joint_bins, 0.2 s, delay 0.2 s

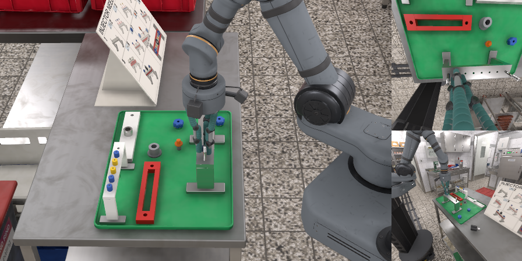R joints -2 -14 23 130 -8 31 -74, 489 79 123, 1 0 -100, 99 -15 0, 13. Torso joints 861. Camera -260 906 1090, 53 -56 -63, -74 -67 -3

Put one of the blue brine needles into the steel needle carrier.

128 128 128 128 128 128 128 17 128
